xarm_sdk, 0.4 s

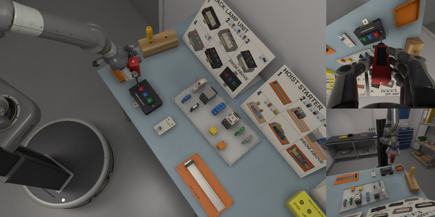R 514 -285 228, 29 -29 -91, 71 71 0, 36, tips 0 -29 175, 30 23 176, 0 30 178, -30 26 177. Camera 124 -696 1287, 28 18 -94, 56 -83 0
arm.set_servo_cartesian([514.3, -284.7, 228.2, 180.0, 23.9, 134.8])
arm.set_gripper_position(199)
arm.move_thumb(0.0, -28.6, 174.9)
arm.move_index(30.3, 22.9, 176.5)
arm.move_middle(0.0, 30.3, 178.2)
arm.move_ring(-30.3, 26.2, 177.5)

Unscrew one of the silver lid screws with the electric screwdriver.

arm.set_servo_cartesian([514.2, -284.7, 214.1, 180.0, 24.0, 134.8])
arm.set_gripper_position(116)
arm.move_thumb(0.0, -3.1, 165.6)
arm.move_index(30.3, 12.4, 172.9)
arm.move_middle(0.0, 9.8, 172.0)
arm.move_ring(-30.3, 12.0, 172.8)
